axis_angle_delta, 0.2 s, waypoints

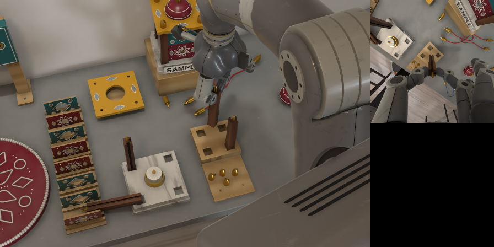R 509 -85 1026, 2 -4 -100, 46 -89 4, 12, tips 0 -19 175, 30 99 174, 0 16 177, -30 99 175. Base. Camera -81 334 1931, 50 -29 -82, -49 -87 1

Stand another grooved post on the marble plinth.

position: -0.2 2.2 0.3; rotation: 0.00 0.00 1.00 25.5; gripper: 0.0; thumb: 0.0 1.6 -0.7; index: 0.0 -0.4 0.2; middle: 0.0 -2.5 -1.1; ring: 0.0 -0.1 0.0
base: 0.0 0.0 0.0
